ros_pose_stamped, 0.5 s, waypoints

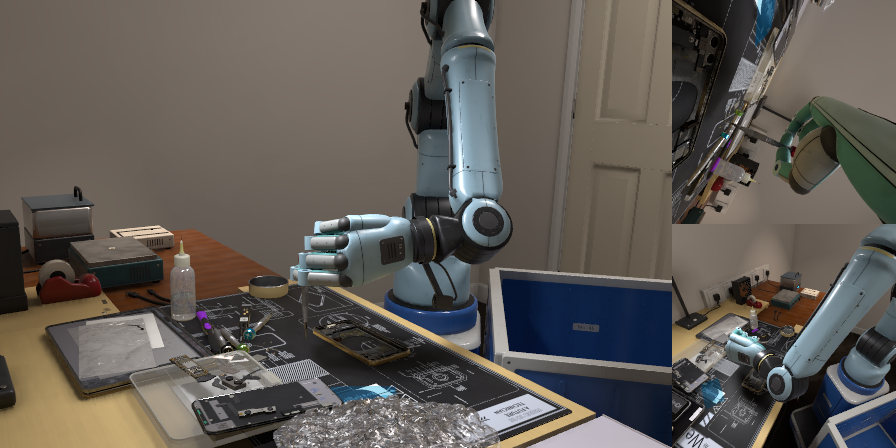R 412 495 119, 96 -22 -16, 23 97 3, 0, tips 22 45 127, 23 64 129, 8 53 75, -12 51 67, -26 49 61. Camera 180 1314 361, 21 -96 -21, -98 -21 2
pose: {position: {x: 0.4116, y: 0.4947, z: 0.1186}, orientation: {x: 0.099, y: 0.755, z: -0.064, w: 0.645}}
gripper: {position: 0.0000}
thumb: {thumb_x: 0.0220, thumb_y: 0.0452, thumb_z: 0.1271}
index: {index_x: 0.0232, index_y: 0.0641, index_z: 0.1294}
middle: {middle_x: 0.0078, middle_y: 0.0532, middle_z: 0.0747}
ring: {ring_x: -0.0117, ring_y: 0.0514, ring_z: 0.0666}
little: {little_x: -0.0259, little_y: 0.0494, little_z: 0.0606}

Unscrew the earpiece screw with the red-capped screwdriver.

pose: {position: {x: 0.3631, y: 0.4974, z: 0.1180}, orientation: {x: 0.098, y: 0.755, z: -0.064, w: 0.645}}
thumb: {thumb_x: 0.0248, thumb_y: 0.0583, thumb_z: 0.1203}
index: {index_x: 0.0252, index_y: 0.0492, index_z: 0.1195}
middle: {middle_x: 0.0078, middle_y: 0.0527, middle_z: 0.0751}
ring: {ring_x: -0.0118, ring_y: 0.0517, ring_z: 0.0662}
little: {little_x: -0.0250, little_y: 0.0485, little_z: 0.0610}
